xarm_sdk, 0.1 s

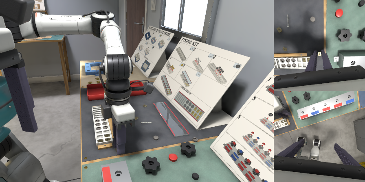R 342 -150 213, 0 0 -100, 0 -100 0, 128. L 457 101 14, 0 0 -100, 54 -84 0, 19. Base. Camera 567 -304 412, -13 89 -44, 99 16 3
right.set_servo_cartesian([341.5, -149.8, 213.2, -179.9, 0.0, 0.0])
right.set_gripper_position(850)
left.set_servo_cartesian([456.7, 101.5, 13.5, 180.0, -0.1, 32.5])
left.set_gripper_position(129)
base.move(0.0, 0.0, 0.0)

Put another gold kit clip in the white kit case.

right.set_servo_cartesian([341.5, -149.7, 213.2, -179.9, 0.0, 0.0])
left.set_servo_cartesian([456.8, 101.4, 13.6, 179.9, -0.1, 32.5])
left.set_gripper_position(56)
base.move(-0.1, 0.0, 0.0)
